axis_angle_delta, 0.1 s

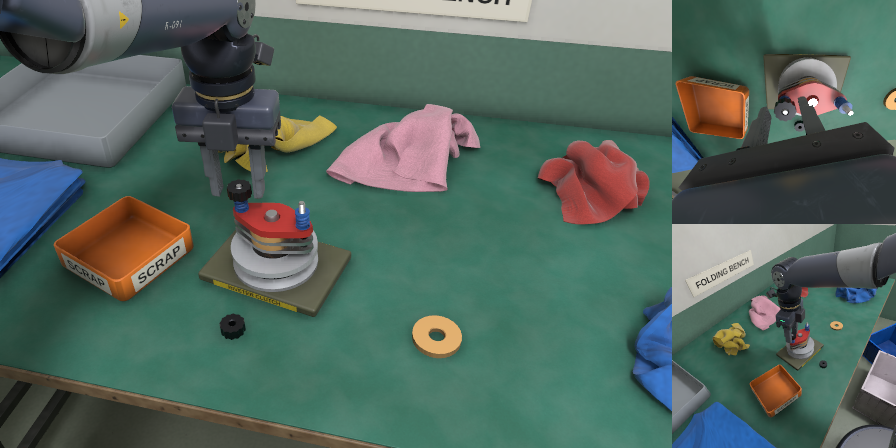R 576 -38 126, -1 0 -100, 17 -99 0, 42. Camera 37 -313 559, 74 21 -64, 27 -96 0

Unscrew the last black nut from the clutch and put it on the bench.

position: 0.0 -0.1 0.0; rotation: -0.42 -0.91 0.00 0.5; gripper: 0.2
